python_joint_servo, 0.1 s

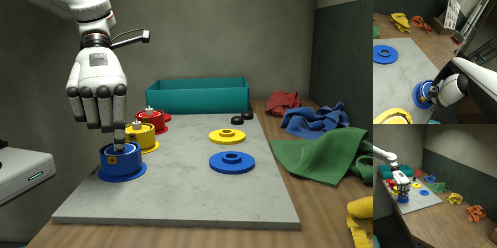R joints -23 -3 121 -63 70 78, 531 63 887, 1 -1 -100, 61 -79 1, 8, tips 22 45 176, 23 85 178, 10 64 89, -14 60 80, -31 59 73. Torso joints 355. Base. Camera 898 -397 1095, -40 87 -30, 92 40 -5
arm.servo_j([-0.402, -0.054, 2.105, -1.093, 1.228, 1.360])
arm.gripper.move(0.008)
arm.move_thumb(0.022, 0.045, 0.176)
arm.move_index(0.023, 0.085, 0.178)
arm.move_middle(0.010, 0.064, 0.089)
arm.move_ring(-0.014, 0.060, 0.080)
arm.move_little(-0.031, 0.059, 0.073)
torso.move(0.355)
base.move(0.000, 0.000, 0.000)

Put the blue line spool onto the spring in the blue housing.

arm.servo_j([-0.402, -0.053, 2.105, -1.092, 1.227, 1.360])
arm.gripper.move(0.000)
arm.move_thumb(0.023, 0.051, 0.174)
arm.move_index(0.024, 0.079, 0.176)
arm.move_ring(-0.015, 0.060, 0.080)
arm.move_little(-0.030, 0.059, 0.073)
